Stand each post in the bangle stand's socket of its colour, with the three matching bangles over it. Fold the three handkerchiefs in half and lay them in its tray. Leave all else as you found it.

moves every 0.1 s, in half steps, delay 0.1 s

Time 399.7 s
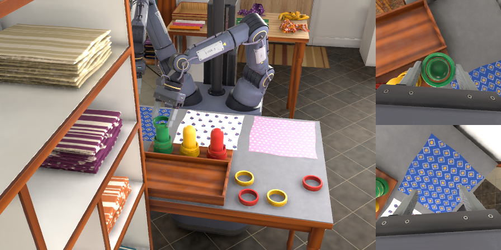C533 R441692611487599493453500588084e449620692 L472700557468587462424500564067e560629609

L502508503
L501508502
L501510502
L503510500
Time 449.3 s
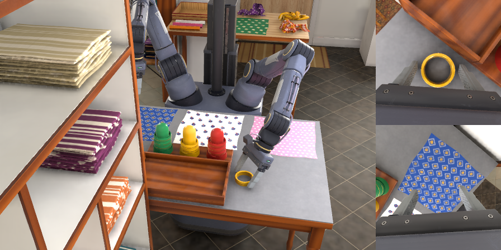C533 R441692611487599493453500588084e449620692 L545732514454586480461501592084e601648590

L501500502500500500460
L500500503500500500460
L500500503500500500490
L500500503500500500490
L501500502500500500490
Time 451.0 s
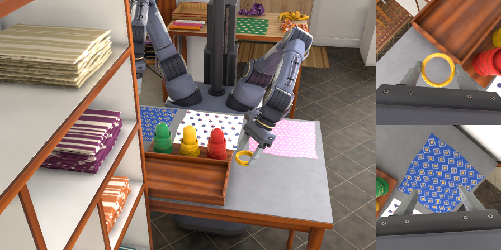C533 R441692611487599493453500588084e449620692 L545709517455586478456501590067e600638599

L496448564500466500500
L498456565500466500500
L492460567500466500500
L484462568500466500500
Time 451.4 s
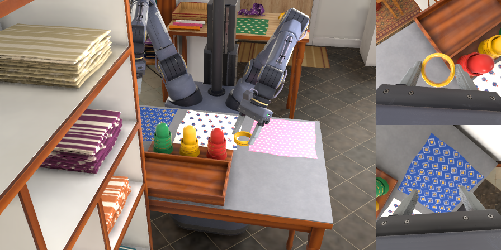C533 R441692611487599493453500588084e449620692 L544698530462586467436501577067e599626615

L464468564502468499500
L441474558502474499500
L420486544500486500500
L409496533500494500500
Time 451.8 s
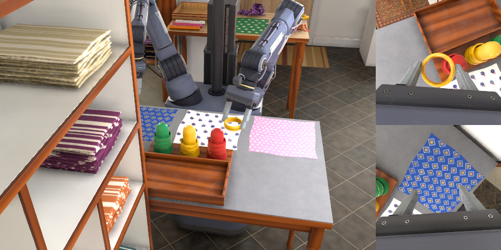C533 R441692611487599493453500588084e449620692 L535692543470587460421501562067e597620627

L404502524
L402502523
L408502521
L410502522
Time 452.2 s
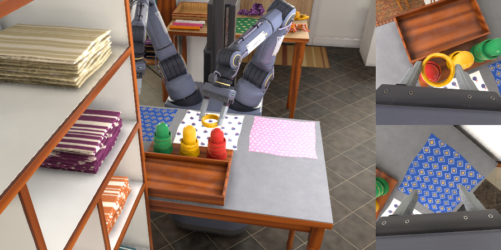C533 R441692611487599493453500588084e449620692 L515693548470587460421501561067e588619623

L421504519
L434506516
L457514510
L481522508
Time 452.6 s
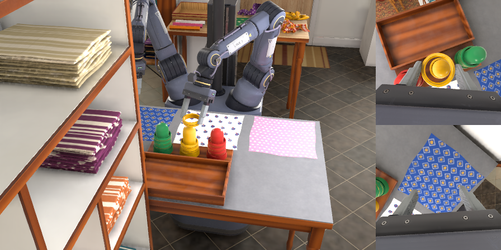C533 R441692611487599493453500588084e449620692 L498694551470587460421501561067e577621619

L497516502
L501506502
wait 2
L502500503
L504506502
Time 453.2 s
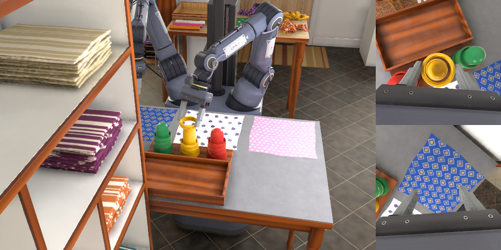C533 R441692611487599493453500588084e449620692 L497697551470587460421501561067e575621618

L504510502
L504510502
L502510503
L501510502
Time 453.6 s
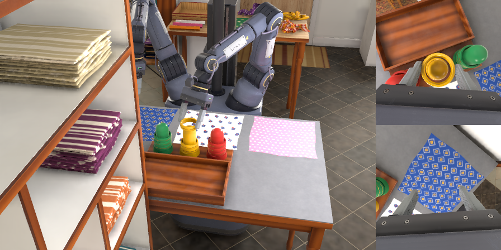C533 R441692611487599493453500588084e449620692 L498699551470587460421501561067e575621618

L501510502
L501510502
L501510502
L501510502
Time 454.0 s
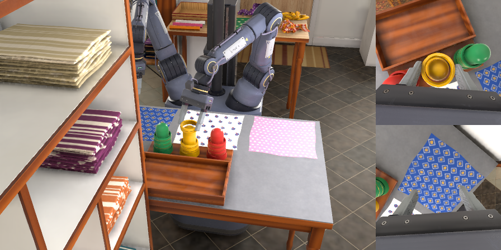C533 R441692611487599493453500588084e449620692 L498701552470587460421501561067e574622618

L501510502
L503510500
L503510500
L502510503
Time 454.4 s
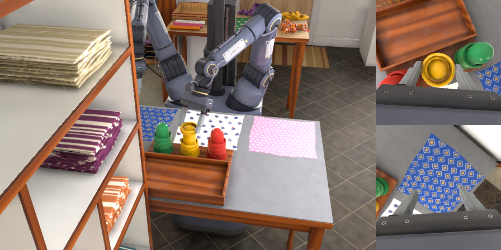C533 R441692611487599493453500588084e449620692 L498704551470587460421501561067e574622617

L502510503
L501510502
L501510502
L501510502
